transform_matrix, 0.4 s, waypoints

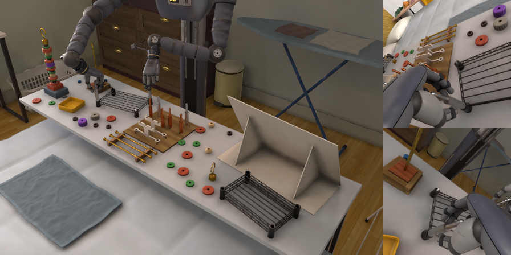R 515 -305 101, 0 1 -100, -92 40 0, 23, tips 15 28 124, 23 66 125, 7 66 126, -10 40 66, -21 39 59. L 409 -65 102, 0 -2 -100, -98 -19 0, 22, tips 15 -28 124, 23 -65 126, 7 -65 125, -10 -41 66, -21 -39 60. Base. Camera 1906 650 982, -78 -26 -57, -31 95 0
right matrix: -0.400 -0.917 0.000 0.515 -0.917 0.400 0.007 -0.305 -0.007 0.003 -1.000 0.101; gripper: 0.023; thumb: 0.015 0.028 0.124; index: 0.023 0.066 0.125; middle: 0.007 0.066 0.126; ring: -0.010 0.040 0.066; little: -0.021 0.039 0.059
left matrix: 0.187 -0.982 0.002 0.409 -0.982 -0.187 -0.015 -0.065 0.015 0.001 -1.000 0.102; gripper: 0.022; thumb: 0.015 -0.028 0.124; index: 0.023 -0.065 0.126; middle: 0.007 -0.065 0.125; ring: -0.010 -0.041 0.066; little: -0.021 -0.039 0.060
base: 0.000 0.000 0.000

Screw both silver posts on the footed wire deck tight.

right matrix: -0.398 -0.917 0.002 0.515 -0.917 0.398 0.003 -0.305 -0.004 0.000 -1.000 0.101; gripper: 0.021; thumb: 0.015 0.030 0.124; index: 0.023 0.065 0.125; middle: 0.007 0.063 0.126
left matrix: 0.188 -0.982 -0.003 0.409 -0.982 -0.188 -0.003 -0.064 0.002 0.003 -1.000 0.102; gripper: 0.019; thumb: 0.015 -0.030 0.124; index: 0.023 -0.061 0.126; middle: 0.007 -0.062 0.125; ring: -0.010 -0.041 0.065; little: -0.022 -0.039 0.060
